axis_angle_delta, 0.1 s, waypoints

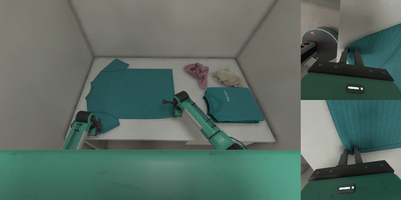R 528 -174 834, 0 0 -100, 100 -1 0, 21. L 405 340 834, 0 0 -100, 100 -1 0, 21. Base. Head 0 57. Camera 123 0 1660, 54 0 -84, 0 -100 0

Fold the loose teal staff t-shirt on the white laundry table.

right position: -0.1 0.0 -0.3; rotation: -0.36 0.87 -0.34 0.3; gripper: 1.4
left position: -0.1 0.0 -0.2; rotation: -0.17 0.81 -0.57 0.4; gripper: 1.5
base: 0.0 0.0 0.0
